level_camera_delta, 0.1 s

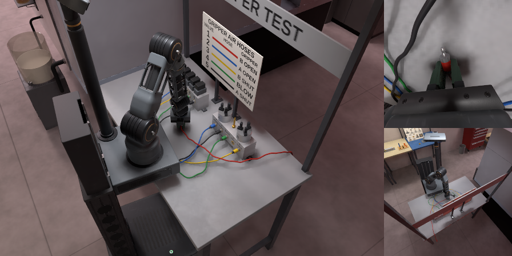R -62 1205 1102, -1 99 17, 100 1 0, 15. Base. Camera 1227, 0 75 67, 100 0 0

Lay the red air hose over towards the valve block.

R500503500501499499485 B500500500
